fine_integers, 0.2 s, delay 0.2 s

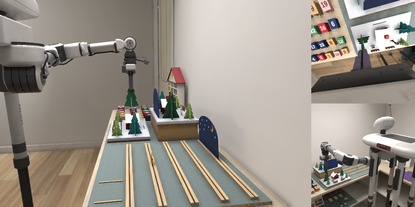R 597 374 221, -1 0 -100, 0 -100 0, 3. Base. Camera 571 -772 334, 13 98 -17, 99 -14 -1
59685,37373,22129,-31376,11,81,275,0,0,0

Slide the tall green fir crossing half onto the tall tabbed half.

59639,37343,21450,-31379,22,79,0,4,-1,0
